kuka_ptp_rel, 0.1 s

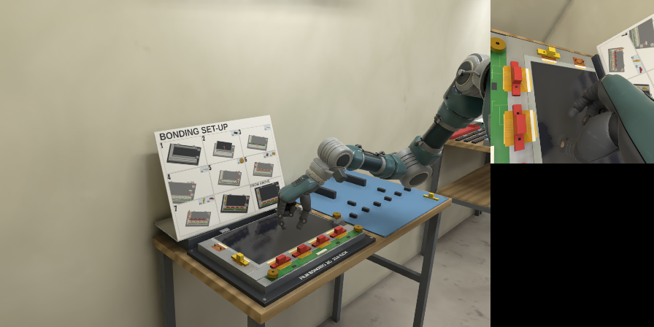R joints 10 31 -19 112 18 -73 25, 517 -176 85, 4 1 -100, 100 7 4, 14, tips 15 26 124, 15 68 125, 6 44 74, -10 40 66, -21 39 60. Torso joints 784. Base. Camera 693 796 565, -5 -95 -30, -100 5 1

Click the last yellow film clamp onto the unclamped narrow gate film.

PTP_REL {A1 -4.09, A2 0.19, A3 2.26, A4 3.40, A5 -3.01, A6 -1.72, A7 4.06}
GRIP(14.2)
